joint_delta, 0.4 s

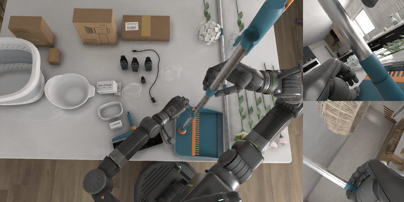R joints 14 91 56 119 -55 46 -75, 239 -249 1590, 13 98 18, 99 -14 4, 14, tips 15 30 124, 20 60 125, 3 59 126, -12 59 122, -28 56 109. L joints 69 -4 -91 84 92 -17 -20, 299 -322 1027, -11 -58 -81, 2 81 -58, 8, tips 15 -35 123, 21 -58 126, 3 -59 125, -13 -59 122, -27 -61 109. Torso joints 376. Camera 202 10 2171, 19 -20 -96, -70 -72 1

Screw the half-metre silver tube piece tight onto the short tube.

R530508518539365544637486t500523492i500487495m501488494r501497499l500500500 L497500498498500499496510t499510503i501500500m500499500r500500500l500500500
